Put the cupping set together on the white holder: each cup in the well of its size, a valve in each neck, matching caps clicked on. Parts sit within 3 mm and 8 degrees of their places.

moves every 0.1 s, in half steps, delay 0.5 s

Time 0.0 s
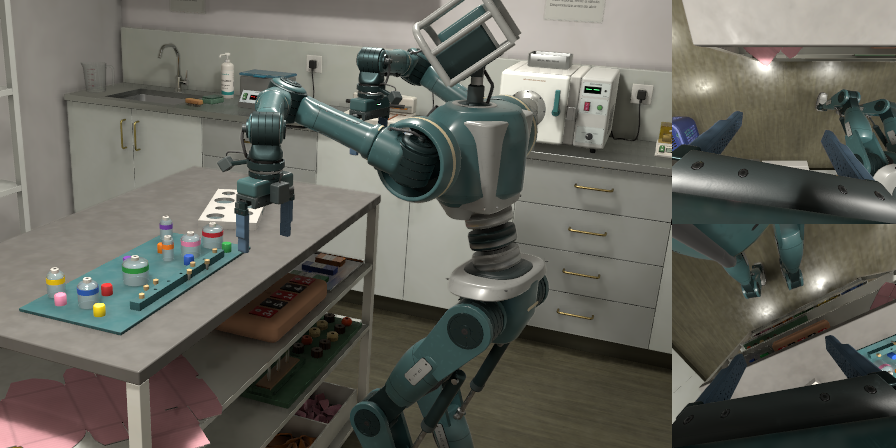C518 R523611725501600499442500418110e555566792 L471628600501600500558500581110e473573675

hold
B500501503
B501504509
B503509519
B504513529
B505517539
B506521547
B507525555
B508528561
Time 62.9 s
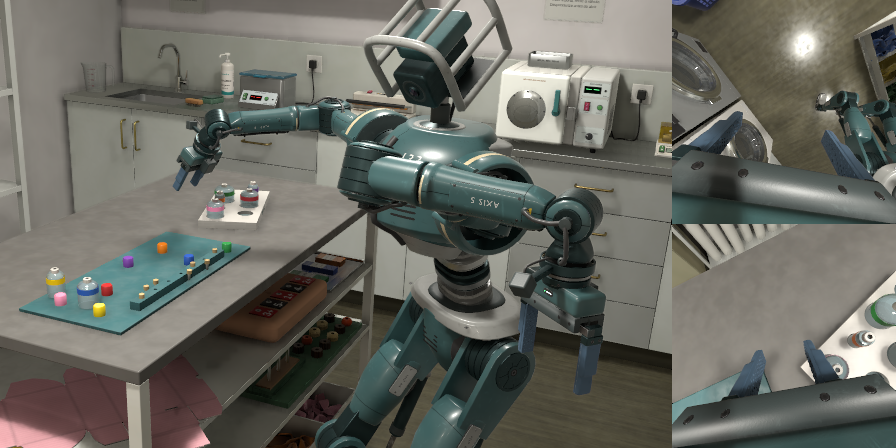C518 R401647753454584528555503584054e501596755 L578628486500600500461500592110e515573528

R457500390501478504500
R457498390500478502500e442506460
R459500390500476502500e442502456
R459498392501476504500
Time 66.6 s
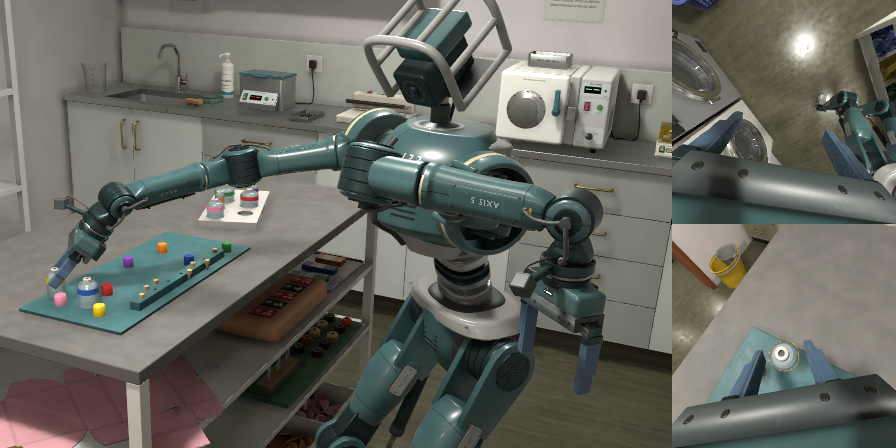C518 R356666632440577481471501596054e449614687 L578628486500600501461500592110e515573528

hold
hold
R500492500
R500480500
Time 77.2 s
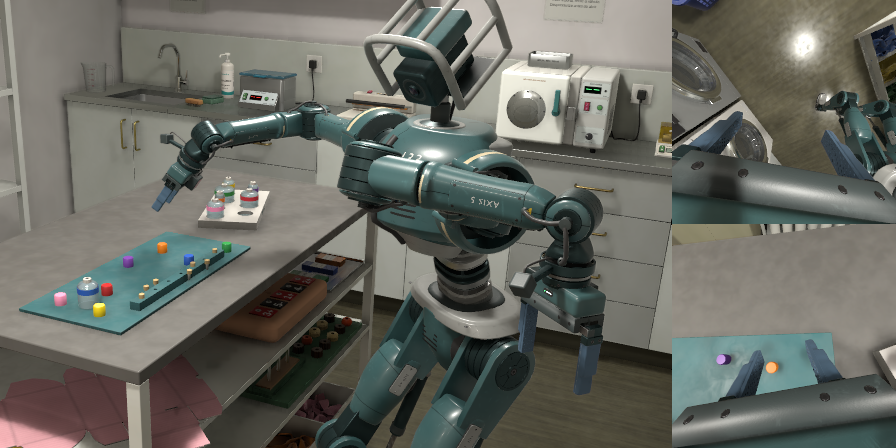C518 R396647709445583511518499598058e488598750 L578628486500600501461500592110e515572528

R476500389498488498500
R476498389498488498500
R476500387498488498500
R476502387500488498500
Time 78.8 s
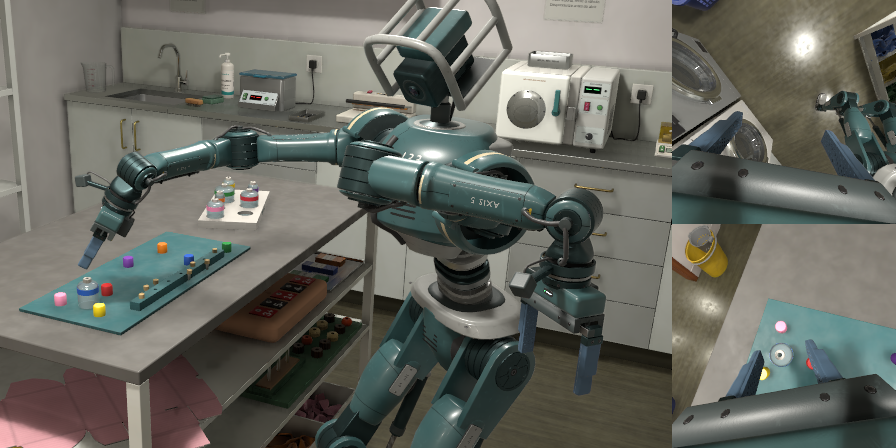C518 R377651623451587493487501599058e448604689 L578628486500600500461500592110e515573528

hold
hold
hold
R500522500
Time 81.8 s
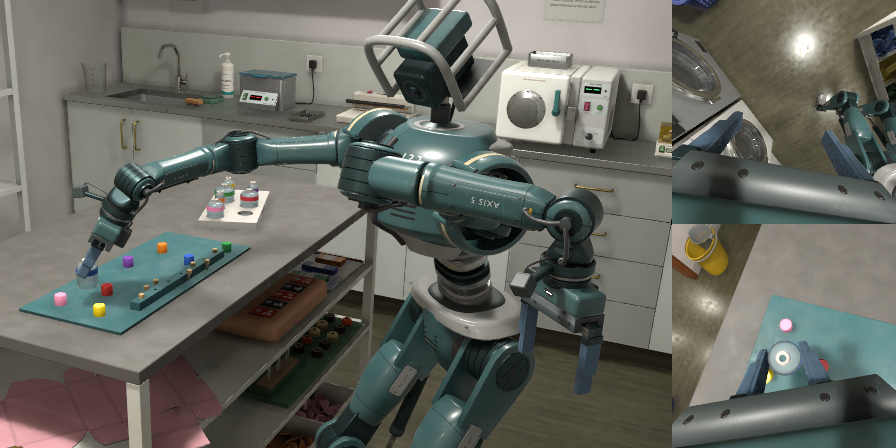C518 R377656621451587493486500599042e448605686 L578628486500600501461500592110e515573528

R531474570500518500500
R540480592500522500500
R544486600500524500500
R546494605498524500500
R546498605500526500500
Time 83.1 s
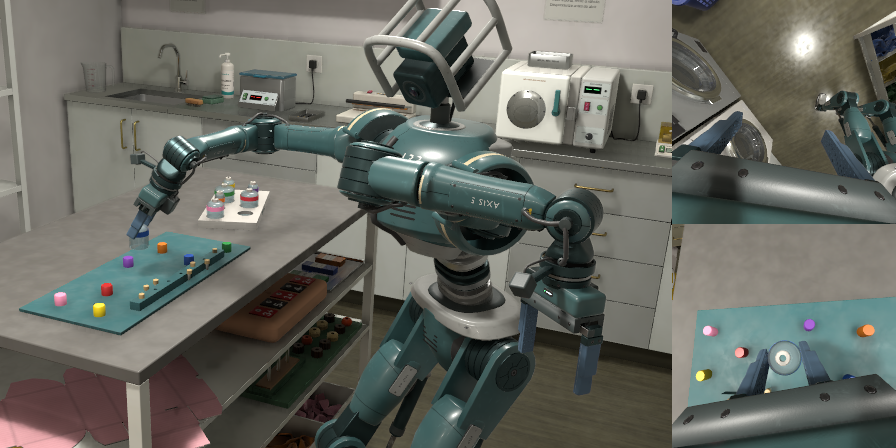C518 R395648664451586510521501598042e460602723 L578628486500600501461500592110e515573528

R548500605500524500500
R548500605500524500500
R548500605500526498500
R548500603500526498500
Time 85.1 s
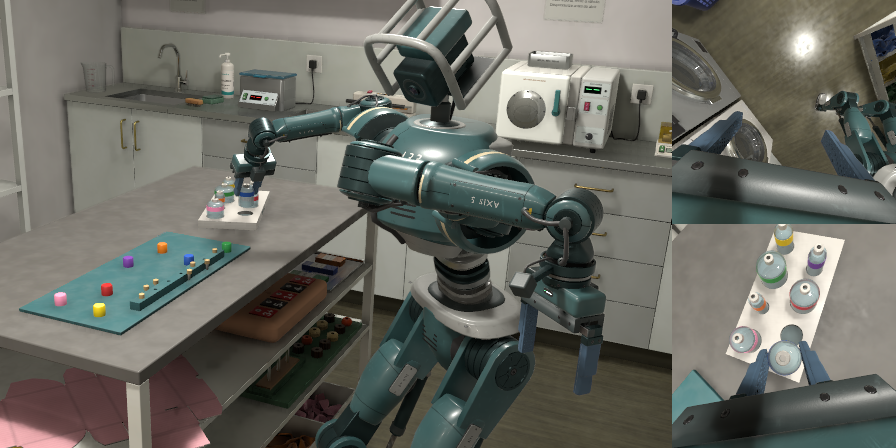C518 R443654767475587543588501548042e528594759 L578628486500600501461500592110e515572528

hold
hold
hold
R489502516
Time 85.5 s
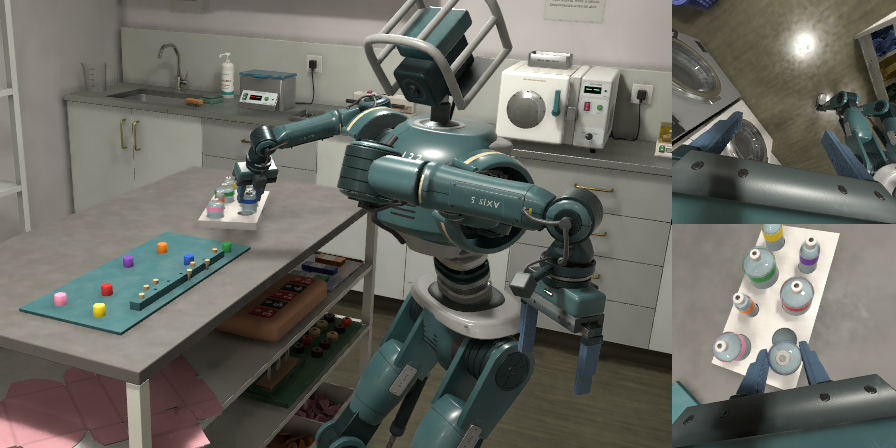C518 R444660769477587544589501546042e528594759 L578628486500600501461500592110e515573528

R480504533
R483506532
R491506521
R496508510
R497512504
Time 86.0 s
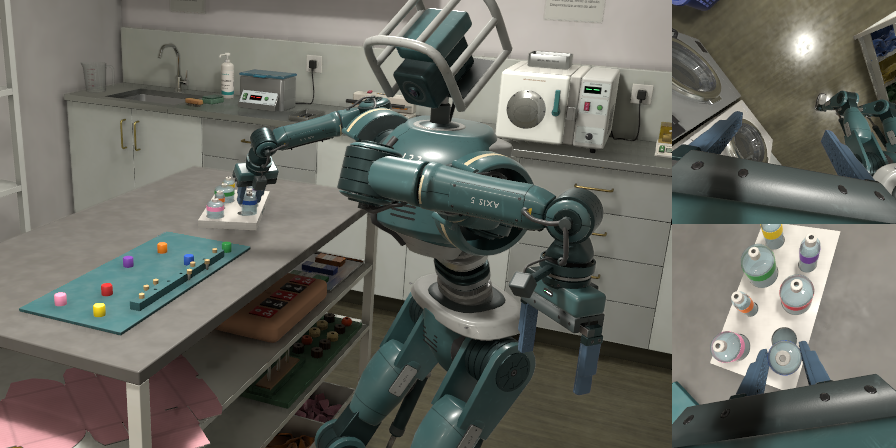C518 R444660769477587544589501546042e528595759 L578628486500600501461500592110e515573528

R500514502
R500514500
R500510500
R500506500
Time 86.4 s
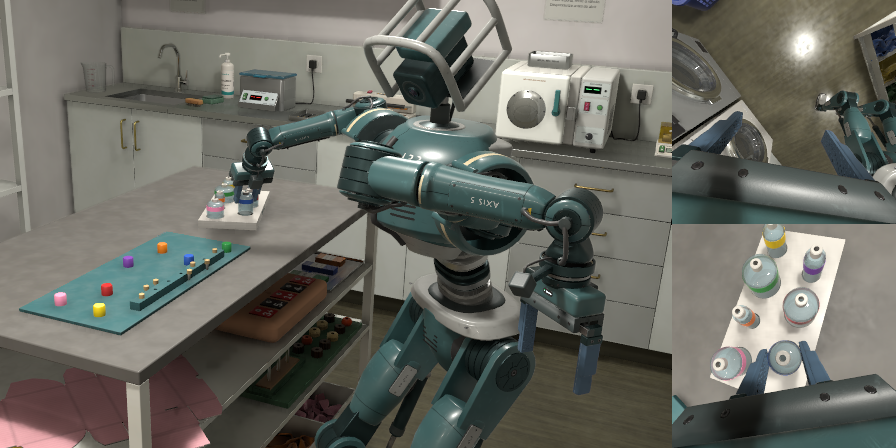C518 R440661775477587544589501546042e525595759 L578628486500600501461500592110e515573528

hold
hold
R500502500500500500515
hold
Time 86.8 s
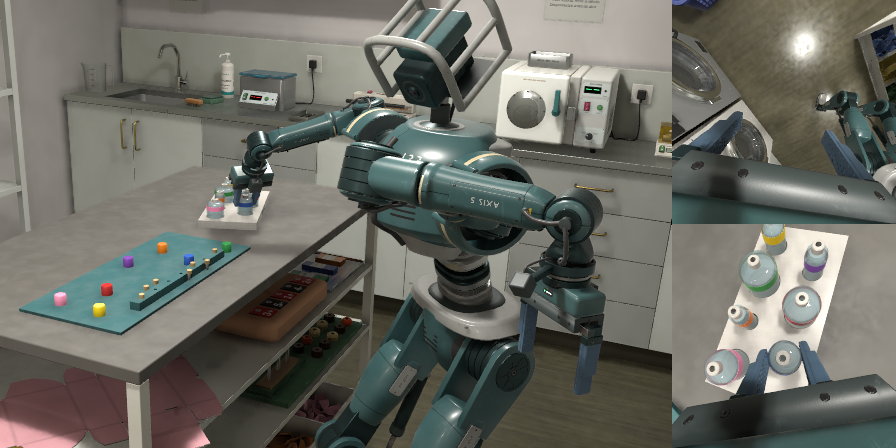C518 R440664776476587544589501546042e524595759 L578628486500600501461500592110e515573528

R500500500
hold
hold
hold
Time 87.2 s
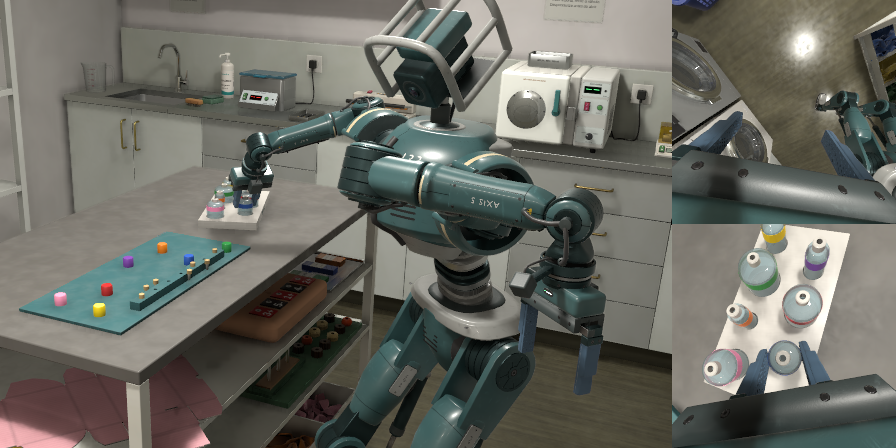C518 R440665776476587544589501546042e524595759 L578628486500600501461500592110e515573528

R500484500
R500466498500498500500
R499456484500490500500
R495456469500482502471e522500500
R492470452500472502500e520502499
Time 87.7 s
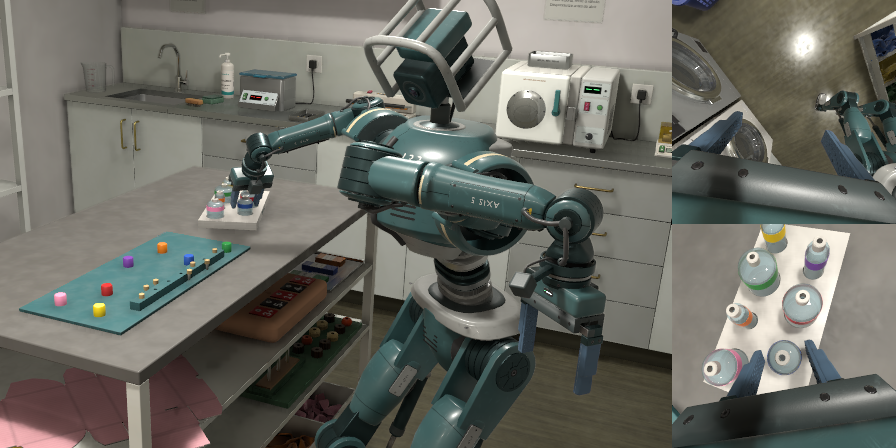C518 R440665776476587544589501546057e524595759 L578628486500600501461500592110e515573528

R490486440500466502500e518506501
R487494433501462504500e514500498
R487498431499462504500e514498500
R489498429499462504500
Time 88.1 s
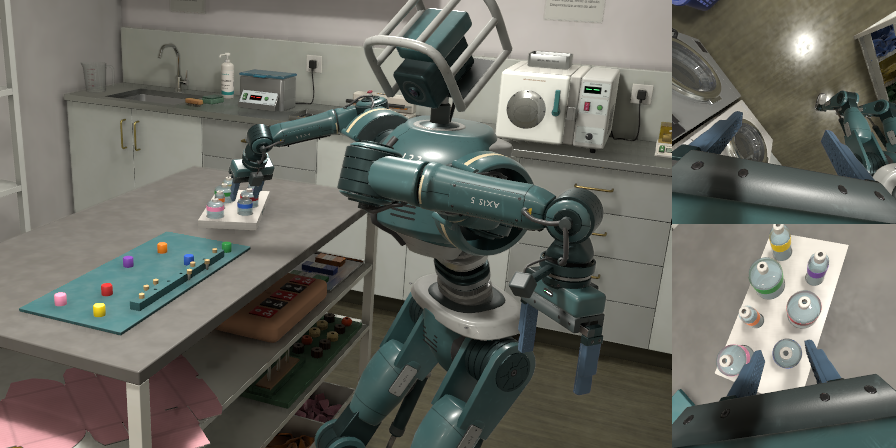C518 R440658773474586543586501551057e526594759 L578628486500600500461500592110e515573528

R487494431499462504500
R491502432501460504500
R489500431499460504500
R489500431499462504500
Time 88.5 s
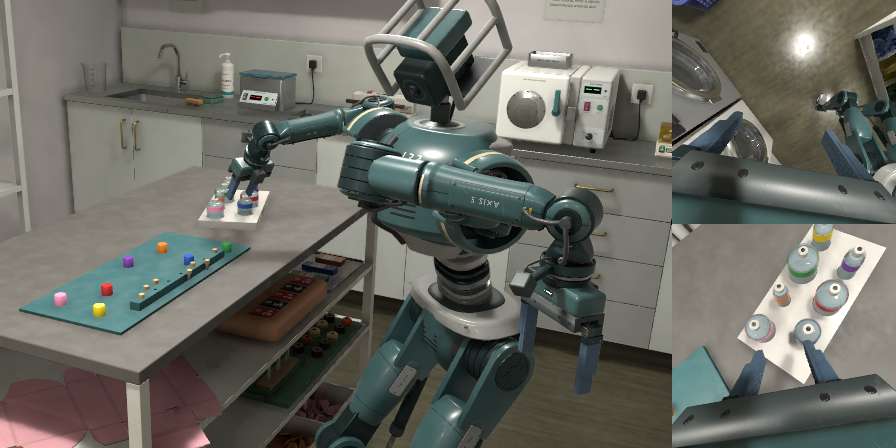C518 R438655760462585535571502571049e530594759 L578629486500600501461500592110e515572528

R489498429499462504500
R491500430502462502500e492506501
R491500430502462502500
R491500430499460504500
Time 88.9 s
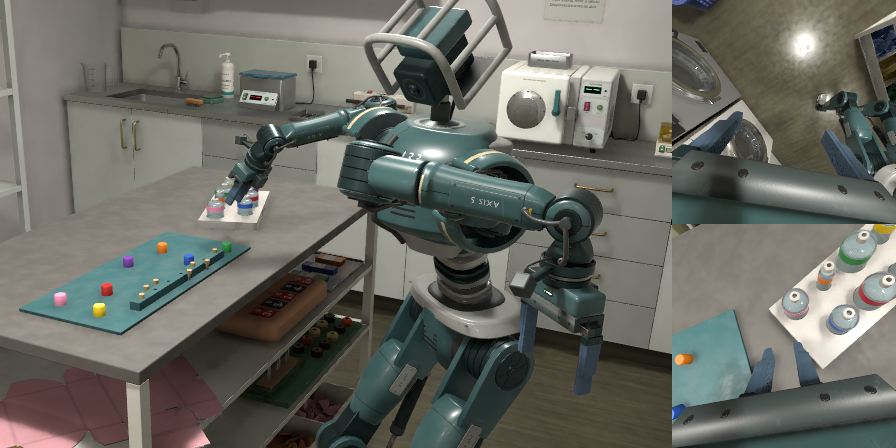C518 R436654745451584523547504588028e532594759 L578628486500600500461500592110e515572528

R491498430499460504500
R494500428499462504500
R494500428499462504500
R494502428499462504500
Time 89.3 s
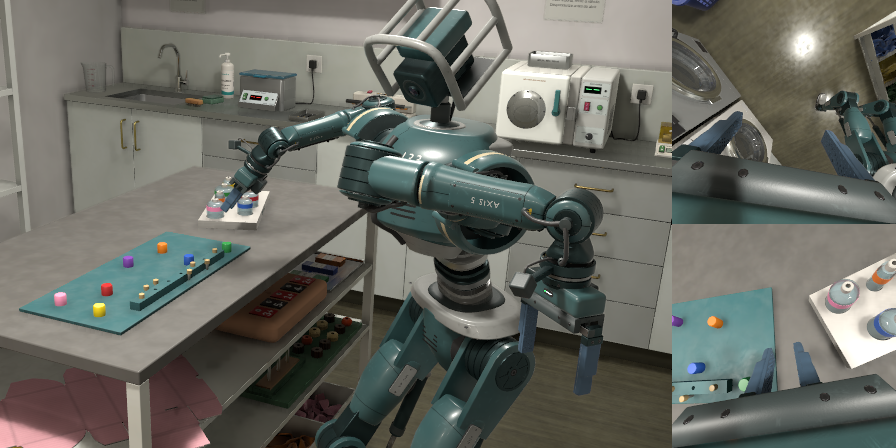C518 R434654730445583508521504598028e531594759 L578629486500600501461500592110e515573528

R493500430501462504500
R495500430502462502500
R495502430500460502500
R495504430499460504500
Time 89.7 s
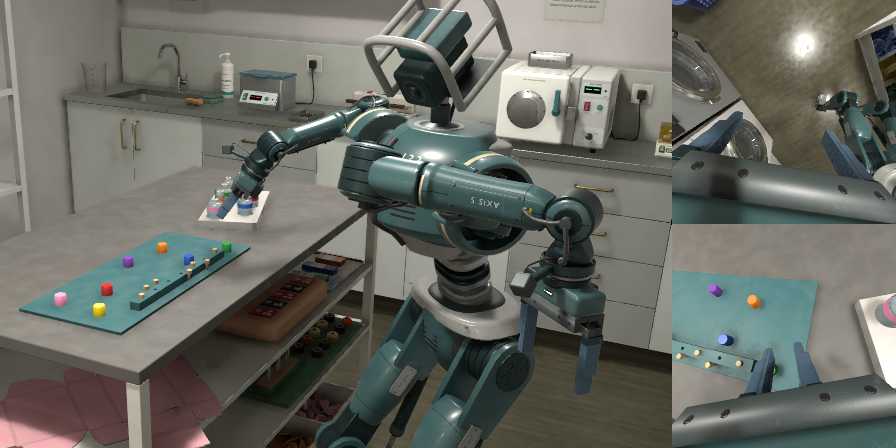C518 R432654715442581492492505600028e527594759 L578628486500600501461500592110e515573528

R495506430499462504500
R496508428499462504500
R495512430501462504500
R498516439502466502500
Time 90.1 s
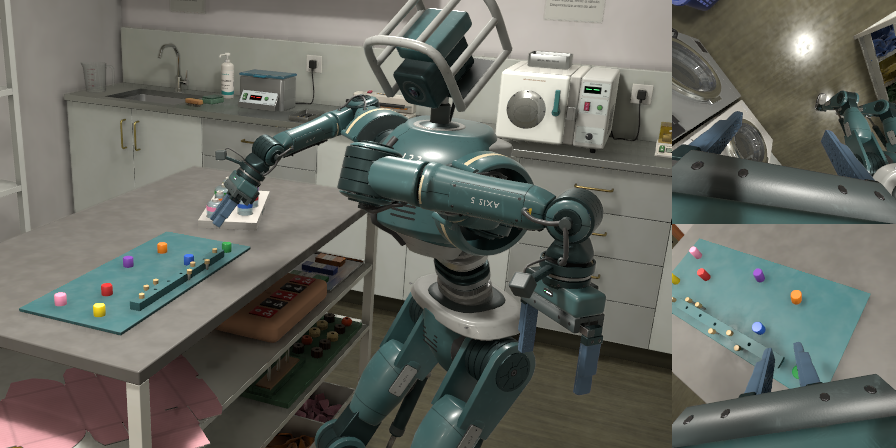C518 R431654700445580476464503593028e520594759 L578628486500600501461500592110e515573528

R499520447500470502500
R498524461500478502500
R500526478500488502500
R500520490500494500500
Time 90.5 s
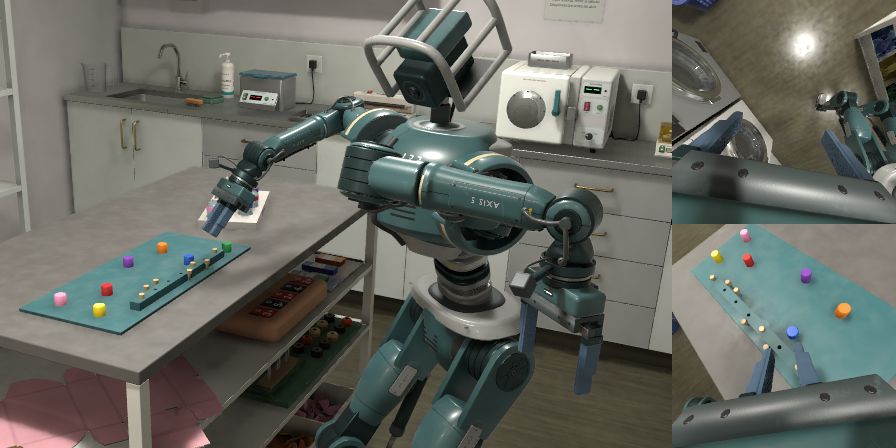C518 R430655685452578460439502579028e511595758 L578628486500600501461500592110e515573528

R500514498
R500508500
R500506500
hold
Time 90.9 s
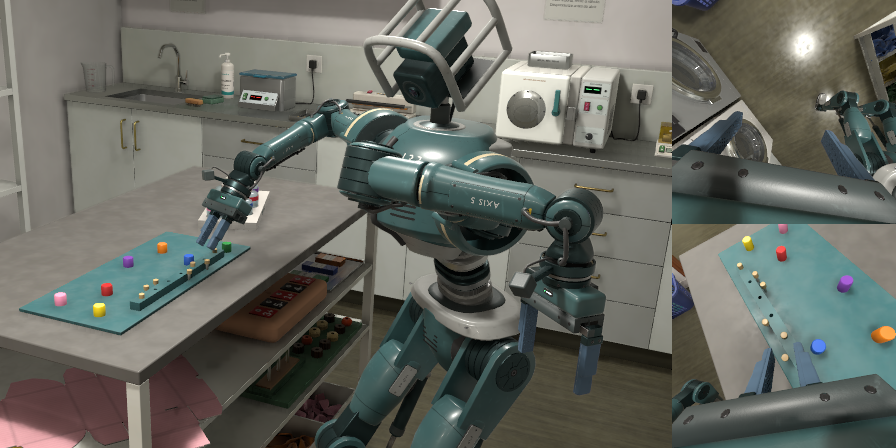C518 R430660675459577452425501566028e501597755 L578628486500600501461500592110e515573528

hold
hold
R502512500
R502524502
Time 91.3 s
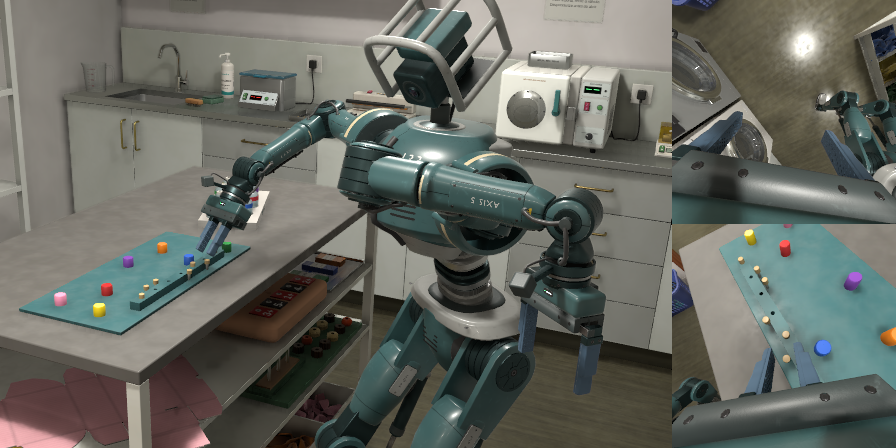C518 R430663674460577451424501564028e499597755 L578628486500600501461500592110e515573528

R502524502
R500512500
R500504500
hold
hold
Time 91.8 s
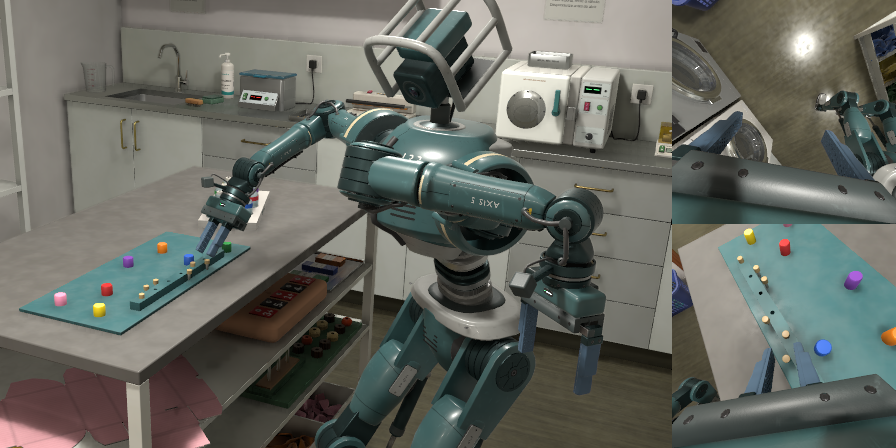C518 R430664674460577451424501564028e499597754 L578628486500600501461500592110e515573528

R500500500500500500472
hold
hold
hold
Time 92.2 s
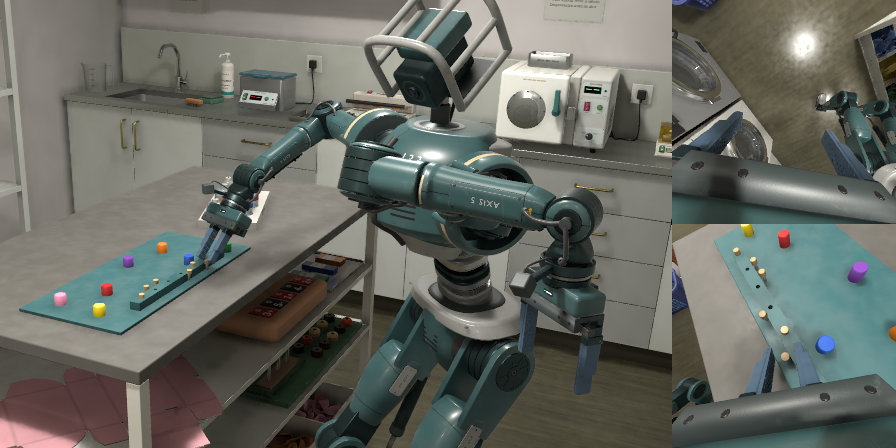C518 R430667674460577451424501564028e498598754 L578628486500600501461500592110e515573528

hold
hold
R500498500
R500490500
R500478500
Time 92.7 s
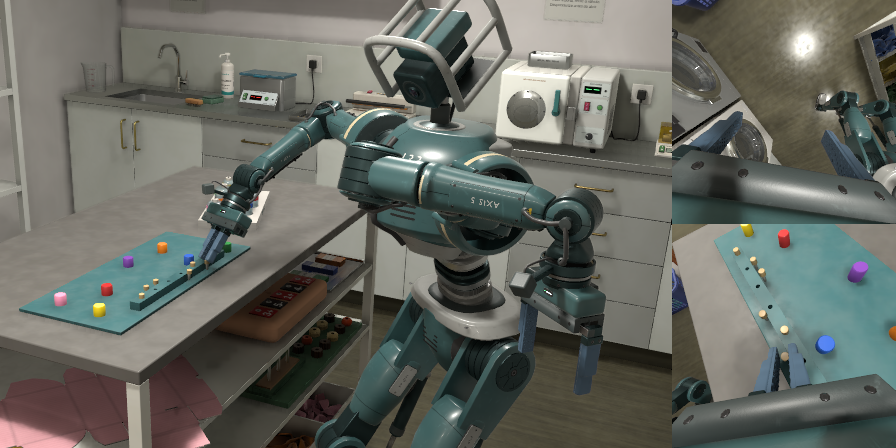C518 R430667674460577451424501565011e498598754 L578628486500600501461500592110e515573528

R500464500
R500458500
R500470500
hold
hold
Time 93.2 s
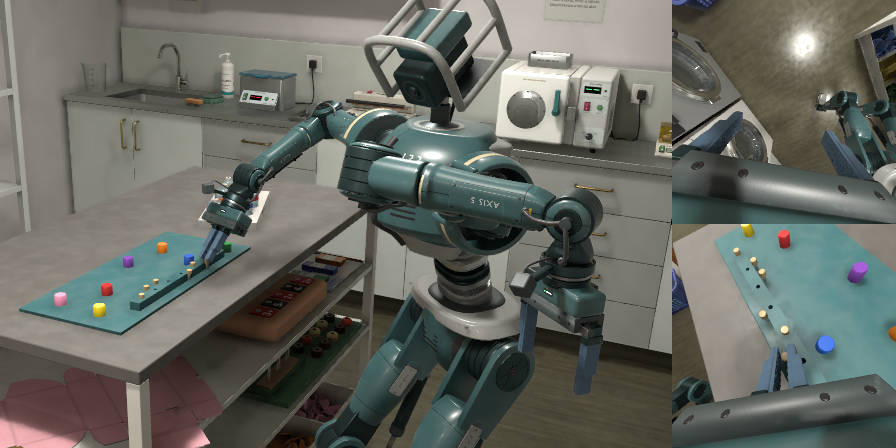C518 R430666674460577451424501565010e498598754 L578628486500600501461500592110e515573528

hold
R500484502500502500500
R499466508500504500500e515502507
R497446528500510500500e533502511
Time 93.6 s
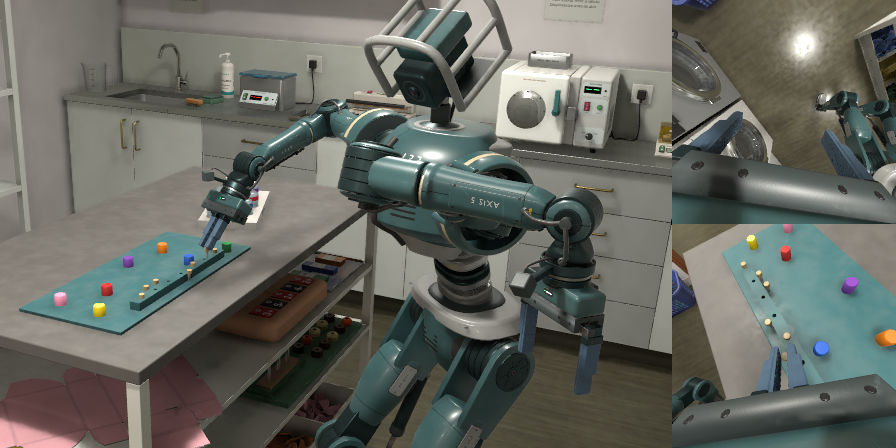C518 R430659674460578451424501564010e501597755 L578628486500600501461500592110e515573528

R498436552498518500500
R497442579498526500500
R496458599498534500500
R494474609500538498500
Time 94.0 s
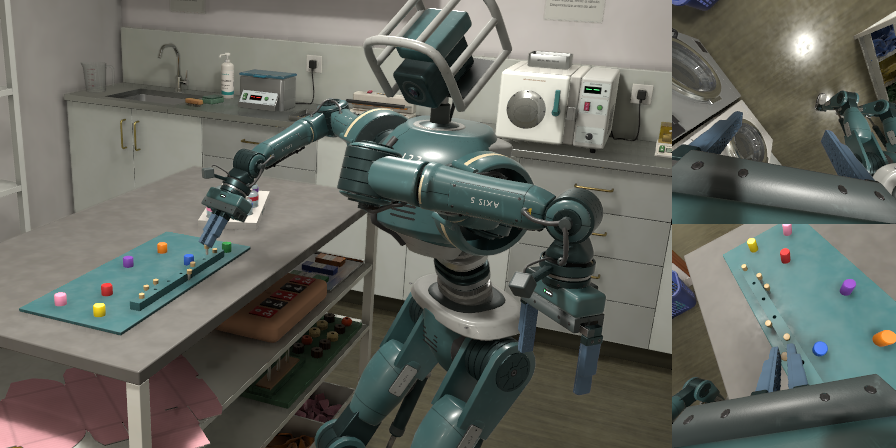C518 R430657675459577452424501565010e501597755 L578628486500600501461500592110e515573528

R494484612500538498500e560498504
R494494612500538498500e558502503
R494498612498538500500
R496500613500538500500
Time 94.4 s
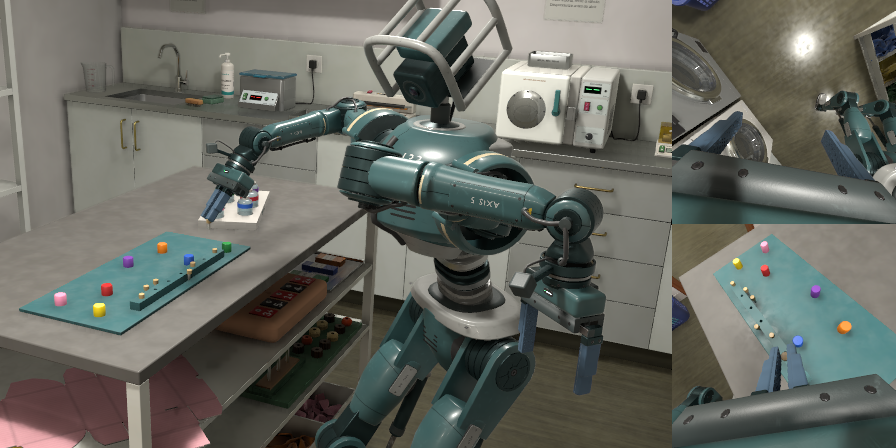C518 R430645688452577458435501576010e512596758 L578628486500600501461500592110e515573528

R496500613500540500500
R496500613500540498500e525498498
R496500613500538498500e518504499
R498500613500538500500
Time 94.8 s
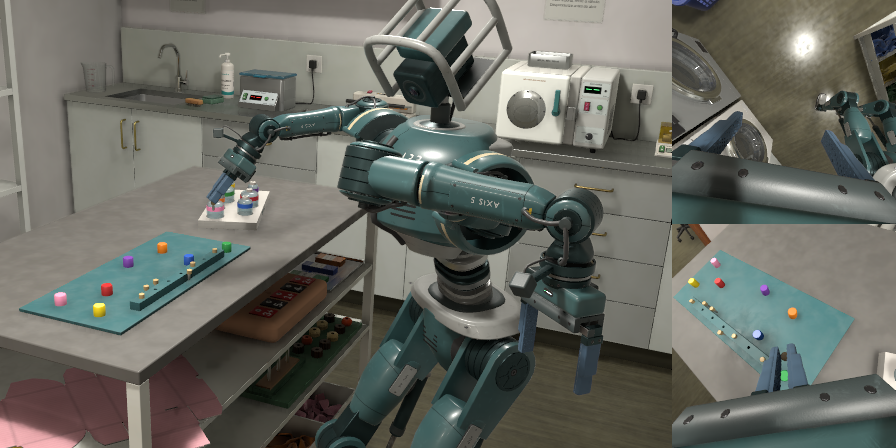C518 R428642711443578472459502591010e525595759 L578628486500600501461500592110e515573528

R498500613500538500500
R498500611500538498500
R498500611500538498500e492502501
R500502611500540500500
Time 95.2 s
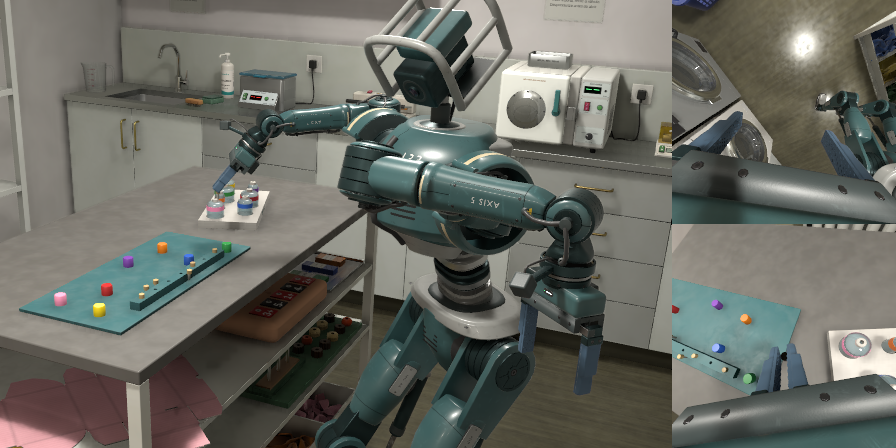C518 R427642736439578489487503599010e533594759 L578628486500600501461500592110e515573528

R500500611500540500500
R500498611500538500500
R500500609500538498500
R500502609500538498500e463504502
